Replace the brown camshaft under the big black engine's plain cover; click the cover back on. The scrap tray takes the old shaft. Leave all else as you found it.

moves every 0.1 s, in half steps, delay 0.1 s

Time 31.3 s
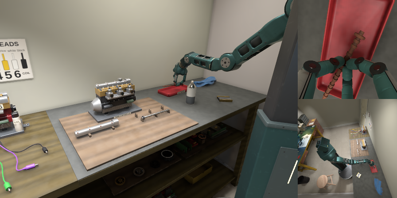C522 R553597563490597523539525411004t500485653i506503650m493504650e603541480

hold
R503510503
R507524504
R509534505
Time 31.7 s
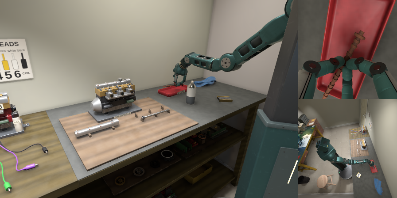C522 R553598563489597523539526412004t500485653i506503650m493504650e604541480

R507534504
R504530501
R500524500
R500518500
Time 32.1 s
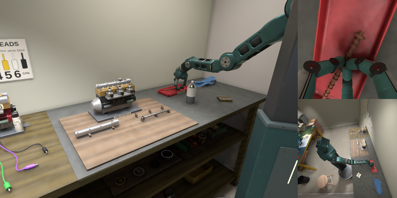C522 R554605563489597523539526411004t500485653i506503650m493504650e604541481

R500512500
hold
hold
Ri493496496
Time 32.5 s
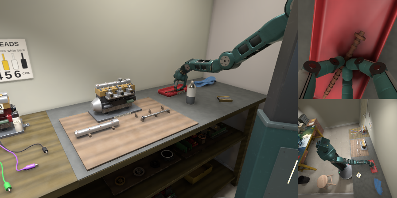C522 R554608564489597524539526412004t500485653i506503650m493504650e603540482

R500504500t500508496i497498498m504497497
Rt500502498i504503501m497502500
Rt500497500i510506503m492505502
Ri510506503m491505502
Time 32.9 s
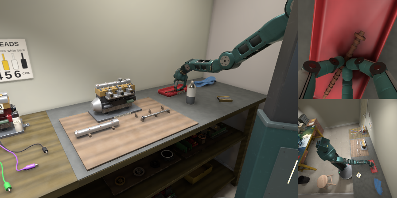C522 R554608564489597524539526412005t500484653i506504650m492505650e603540482

Rt500497500i510506503m492505503
Ri508505502m493504502
Rt500500499i507504502m493504502
R501502498i507504502m494504502
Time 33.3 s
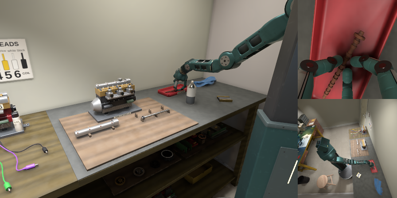C522 R554608564489597524539526412018t500481653i514508651m486508651e603539482

R501488498t500501500
R501472498t500498500i507504502m494504502
R497452497500502500500i502501501m498501501
R492442491498508499500t500498500i498499499m501499499
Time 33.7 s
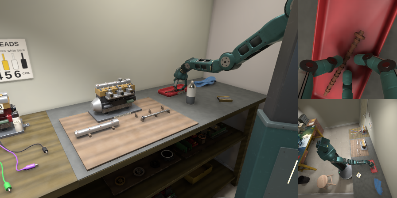C522 R554605563489597523539526411027t500482652i520512653m480511653e604541481

R481454473493522499500m503498499
R469472459487536500500i497498499
R461484450483546502500
R457488443480552502500
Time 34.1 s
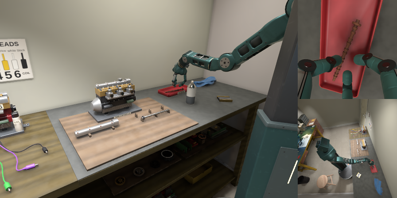C522 R551596558493598520525521406026t500480652i519511652m482511653e600541478

R456488437481554505500
R459486434482554506500
R461488434481554507500
R463490435480554509500
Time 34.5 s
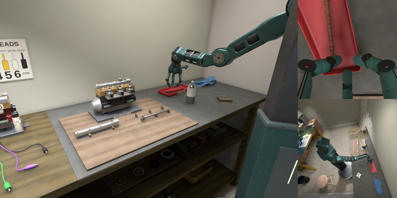C522 R542593545495599509487508401025t500480652i518510652m482510652e590534477

R464492434480554512500
R463492432481554513500
R463494432484554513500
R463496432486554514500
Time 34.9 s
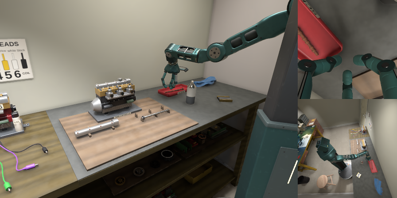C522 R534591531488599498450492414025t500480652i518510652m482510652e583528475

R461498431487554515500
R461500431487554515500
R461504431489554517500
R458504431490554515500
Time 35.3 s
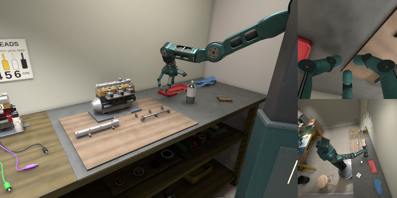C522 R525591516476597497422479441025t500480652i518510652m482510652e580528470

R458504431491556514500
R457504433493556512500
R457506433493556512500
R457504433494556510500
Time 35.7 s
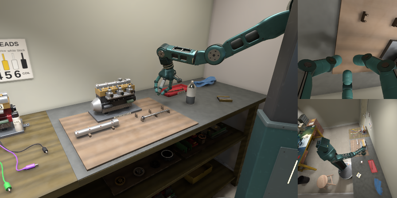C522 R516592502466594503408467478025t500480652i518510652m482510652e577530464

R460506433495558509500
R463506432496558507500
R469506427495556506500
R477506421495556506500
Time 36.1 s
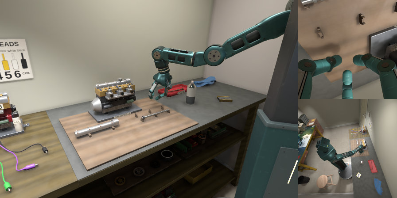C522 R507593487463592515410461518025t500480652i518510652m482510652e573530457

R488510417496558505500
R495510415496558505500
R501512415497556503500
R501510420496552502500
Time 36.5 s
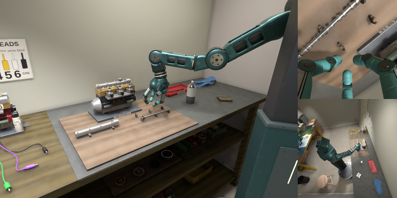C522 R504595470469591527426459554025t500480652i518510652m482510652e573533447

R502508439496540502500
R501504459497526503500
R501504480499512502500
hold
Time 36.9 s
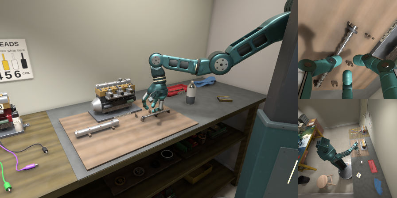C522 R504597457477591533446459573025t500480652i518510652m482510652e574536440

R502500501
R502498501500500500500
hold
R500502500
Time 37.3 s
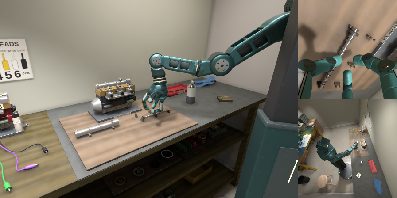C522 R505597456477591533447459575025t500480652i518510652m482510652e574536440

R502512501
R504522501
R504524501
R503522500
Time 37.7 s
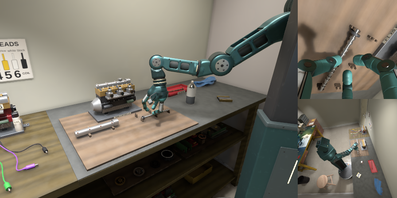C522 R505599456477591533447459575025t500480652i518510652m482510652e574537440

R500518500
R500516500
R500508500
hold
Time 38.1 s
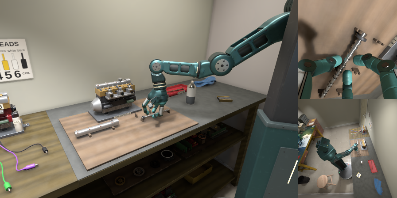C522 R505603456477591533447459575025t500480652i518510652m482510652e574536440

R500500500
Rt500504500i496498500m504498500
hold
Rt500505500i496498500m504497500
Rt500505500i496498500m505497500
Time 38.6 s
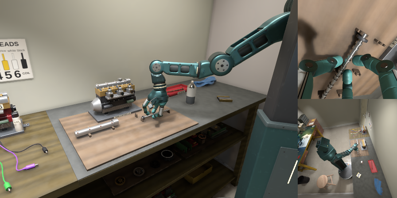C522 R505604456477591533447459575019t500482652i516509652m484509653e574536440

Ri496498500
Rt500499500i495497500m505497500
Ri500500499m506496499
Rm507496499
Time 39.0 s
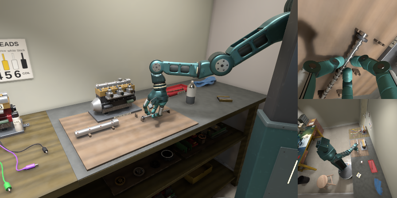C522 R505604456477591533447459575014t500484653i513508653m487508654e574536440

Rt500503499i497498498m503498498
Rt500507498i492495497m506496496
Rt500508497i491495497m507496495
Rm508495495
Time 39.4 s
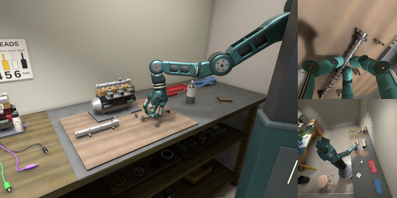C522 R505604456477591533447459575011t500484653i511507652m489506653e574536440

R501496498m507495496
R501488498i495497497
R501478498m506495496
R500472500
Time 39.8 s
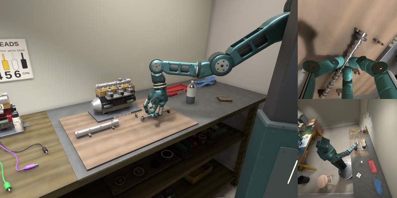C522 R505603456477591533447459575009t500484653i510506652m490506653e574537440

R500476500i496497498m506495496
Ri497497499m505495497
Ri497497499m505495497
Ri497497498m504495497
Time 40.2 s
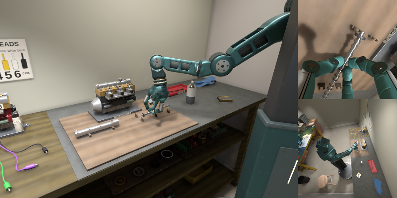C522 R505598456477591533447459575008t500484653i509505651m491505652e574537440

R500498500i497497498m504495497
R499492502499496502500i498497498m504494497
R498482506499492502500i498497498m504494497
R494480513498484499500i498497499m504494498
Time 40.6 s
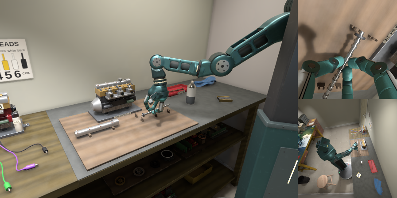C522 R505598456476591533446459574008t500484653i508505651m490506652e575537440

R486482523497470497500i498497499m504494498
R481486529496456499500i498497499m504494497
R482488534496448499500i498496499m504494497
R485488537497444500500i498496499m504494497
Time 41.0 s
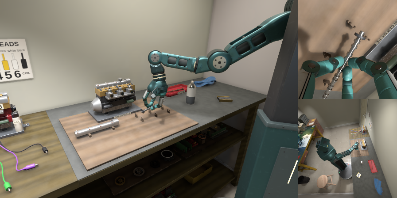C522 R502594460471592525432461562008t500484653i509505652m490506653e572533443

R490490534497444500500i498496498m504494497
R496492533499444502500i498496498m504494497
R501490533502442501500i498496498m504494497
R504490532502442501500i499496498m504494497
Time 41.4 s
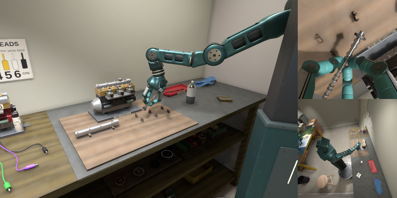C522 R500592467463592510413462531008t500484653i508505652m490506653e569527449

R507490532503444500500i499496499m504494497
R510488532503444500500i499496499m504494497
R513486532503444500500i499496499m504494497
R513484534503444497500i499495498m504494497
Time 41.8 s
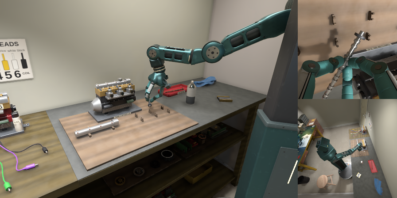C522 R501590474462592495408462493008t500484653i509505652m490506653e569526454

R513482534504444495500i499495498m504494497
R514478533505444497500i499495498m504494497
R517476533505444497500i499495499m504494497
R517474535505444494500i499495499m504494497
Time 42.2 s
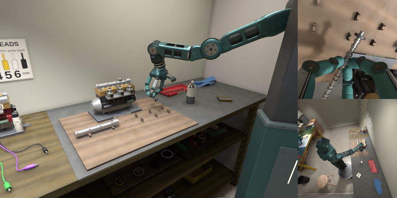C522 R504586481468593483418464455008t500484653i509505651m490506653e569523458

R515470536505442494500i500495499m504494497
R515468536506442492500i499495498m504494497
R515464536508444494500i499495498m504494497
R515462536509444492500i499495498m504494497
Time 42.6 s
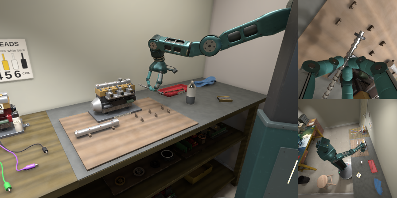C522 R508580488481595476442469424008t500484653i509505652m490506653e569519461

R515462536509444492500i500496499m504494497
R515458536512444492500i500496499m504494497
R516458534512444492500i500495499m504494497
R516458534514444493500i499495499m504494497
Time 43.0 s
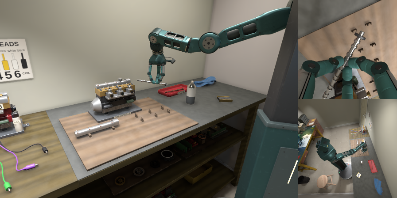C522 R511572496496598478476478405008t500484653i509505651m490506653e569517463

R516458534515444494500i499495499m504494497
R518458531515446497500i499495499m504494497
R521458531514446499500i499495499m504494497
R525462529514446502500i499495498m504494497
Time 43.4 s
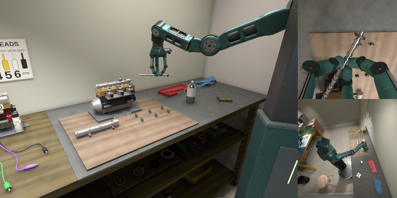C522 R515563503507599490515489402008t500484653i509505652m490506653e571521464

R525464526513448503500i499495498m504494497
R523472522512456505500i499495498m504494497
R516480516506468505500i500496499m504494497
R511490509503482503500i500496499m504494497
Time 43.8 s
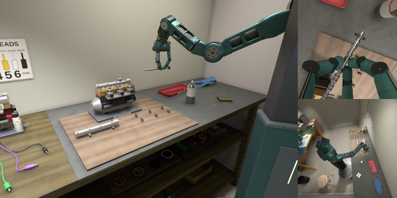C522 R520555509506600502550499413008t500484653i509505651m490506653e576528465

R505496504502492501500i500496499m504494497
Ri499495499m504494497
Ri499495499m504494497
Ri499495499m504494497
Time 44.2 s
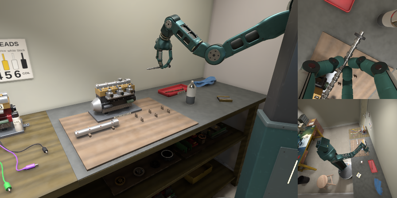C522 R521554511504600504557501418008t500484653i509505651m490506653e578530465

Ri499495499m504494497 B500500497
Ri499495498m504494497 B500500489
Ri499495498m504494497 B500500476
R502498501i499495498m504494497 B500500462
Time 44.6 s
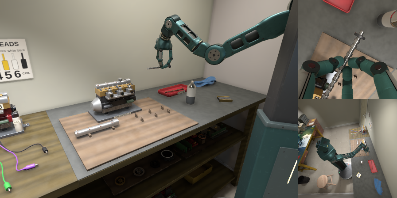C522 R522554512505600504556501417008t500484653i509505652m490506653e578530466

R503498502i500496499m504494497 B500500450
Ri500496499m504494497 B500500441
R503500502i500496499m504494497 B500500433
Ri499495499m504494497 B500500427
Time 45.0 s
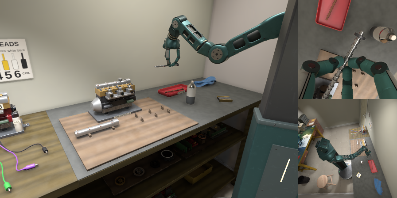C522 R537554526505600503544501410008t500484653i509505651m490506653e586530473

Ri499495499m504494497 B500500423
Ri499495499m504494497 B500500421
Ri499495498m504494497 B500500422
Ri499495498m504494497 B500500424
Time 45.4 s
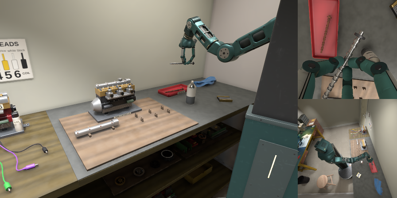C522 R565554545506600502523501403008t500484653i509505652m490506653e601530482

Ri499495498m504494497 B500500430
Ri500496499m504494497 B500500437
Ri500496499m504494497 B500500446
Ri500496499m504494497 B500500456
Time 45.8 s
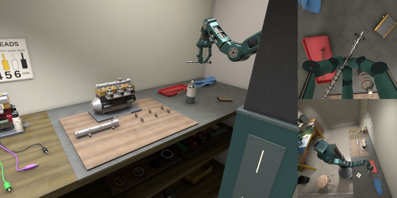C522 R595554556506600501503501400008t500484653i509505651m490506653e617530487

Ri499495499m504494497 B500500468
R498500500i499495499m504494497 B500500481
R496500500i499495499m504494497 B499500493
Ri499495499m504494497 B492500500
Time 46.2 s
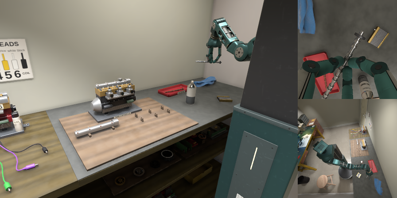C522 R610554559506600500492501400008t500484653i509505652m490506653e625530488

Ri499495498m504494497 B480500501
Ri499495498m504494497 B467500501
R490496492i499495498m504494497 B456500500
Ri500496499m504494497 B447500500
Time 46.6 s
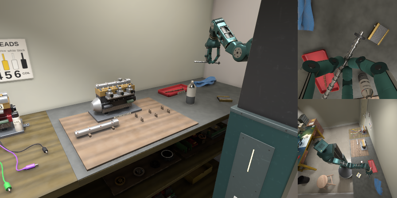C522 R604554556506600500492500400008t500484653i509505651m490506653e619530484

Ri500496499m504494497 B440500500
Ri500496499m504494497 B436500500
Ri499495499m504494497 B434500500
Ri499495499m504494497 B435500499
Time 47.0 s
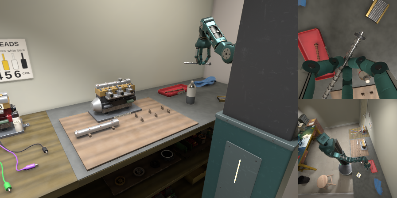C522 R583554541506600500492501400008t500484653i509505651m490506653e599530470

Ri499495499m504494497 B438500499
Ri499495498m504494497 B444500499
Ri499495498m504494497 B452500500
Ri499495498m504494497 B462500500
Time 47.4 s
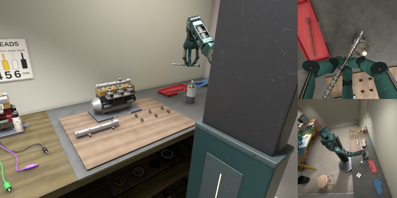C522 R562554525506600500492501400008t500484653i509505652m490506653e578530454

Ri500496499m504494497 B474500500
Ri500496499m504494497 B487500500
R508502504498500502500i500496499m504494497 B497500504
Ri499495499m504494497 B501500513
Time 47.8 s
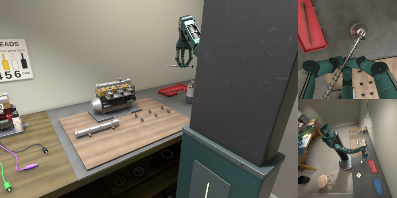C522 R552554518506600501492501400008t500484653i509505651m490506653e568530447

Ri499495499m504494497 B501500526
R496500500i499495499m504494497 B500500540
Ri499495499m504494497 B499500552
Ri499495498m504494497 B499500562
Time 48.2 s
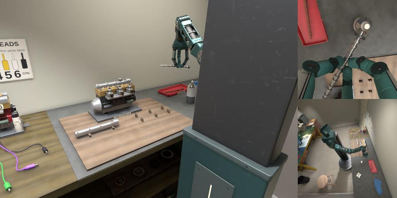C522 R544554517505600500499500400008t500484653i509505652m490506653e563530447

R496500498i499495498m504494497 B500500569
Ri499495498m504494497 B500500574
R502500500500498500500i500496499m504494497 B500500577
Ri500496499m504494497 B500500578
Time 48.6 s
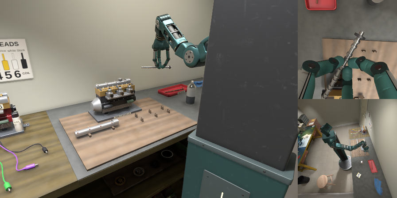C522 R514554507506600501518500402008t500484653i508505651m490506653e548530442

Ri500496499m504494497 B500500577
Ri499495499m504494497 B500500573
Ri499495499m504494497 B500500567
Ri499495499m504494497 B500500558
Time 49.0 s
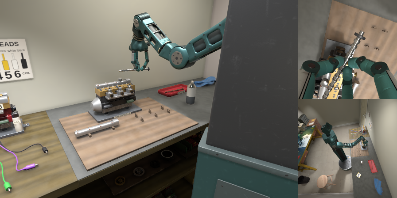C522 R485554489505600502541500409008t500484653i509505651m490506653e532530434

R505498503i499495499m504494497 B500500548
Ri499495498m504494497 B500500536
Ri499495498m504494497 B500500524
R502500501i499495498m504494497
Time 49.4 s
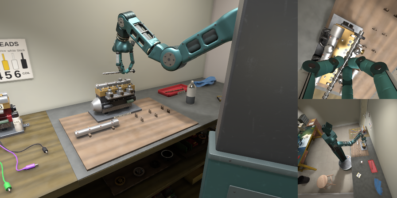C522 R469554474505600503554500416008t500484653i509505652m490506653e523530427

R503500502500502500500t499507497i500496499m504494497
Rt499507497i500496499m504494497
Rt499507497i500496499m504494497
Ri499495499m504494497
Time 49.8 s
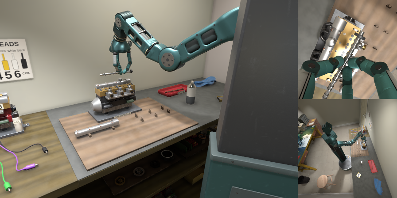C522 R467554473505600503555500416008t500484653i509505651m490506653e522530426

Ri499495499m504494497
Ri499495499m504494497
Ri499495498m504494497
Ri499495498m504494497
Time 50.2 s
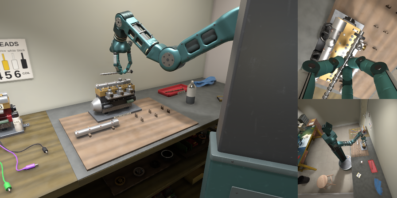C522 R467554473505600503554500416008t500484653i509505652m490506653e522530426

Ri499495498m504494497
Ri500496499m504494497
R500506500i500496499m504494497
R498518499i500496499m504494497
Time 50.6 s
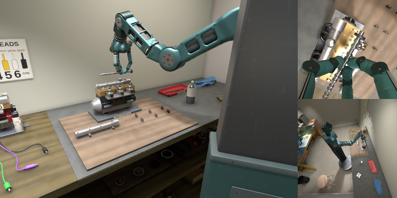C522 R467554473505600503554500416008t500484653i509505651m490506653e522530426

R500534497i499495499m504494497
R498546496501498498500i499495499m504494497
R498550496i499495499m504494497
R498540496i499495498m504494497
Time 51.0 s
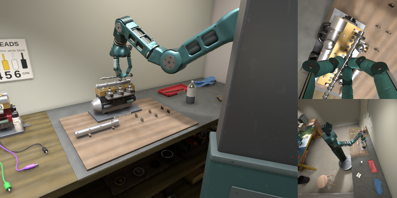C522 R467560472505600503555500416008t500484653i509505652m490506653e524532425

R498526499i499495498m504494497
R498512499i499495498m504494497
Ri500496499m504494497
Ri500496499m504494497
